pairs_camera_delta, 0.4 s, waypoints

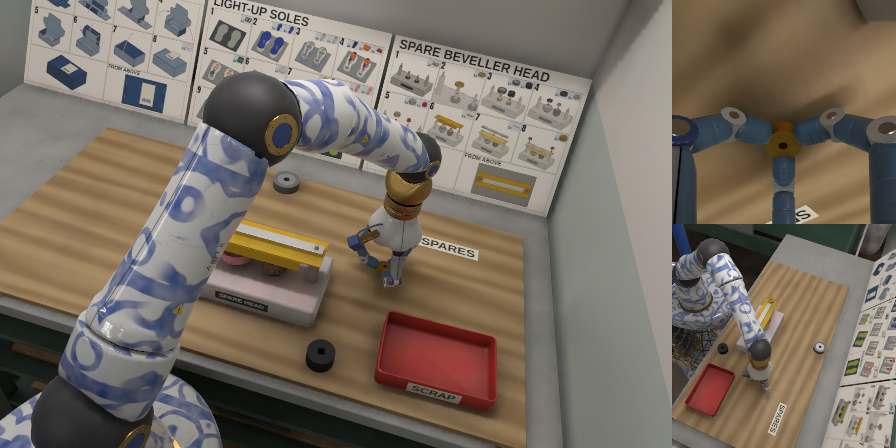R 85 84 951, -13 73 67, -12 -69 72, 20, tips 0 -19 131, 15 9 131, -15 9 131. Base. Camera 721, 13 -73 -67

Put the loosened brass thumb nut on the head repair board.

position x=-2 y=+10 z=+10 rotation rx=+0.2 ry=+0.3 rz=+0.0 grip=-15 thumb thumb_x=+0 thumb_y=+7 thumb_z=-4 index index_x=-14 index_y=-5 index_z=-9 middle middle_x=+13 middle_y=-6 middle_z=-9 | base forward=+0 left=+0 turn_left=+0.0
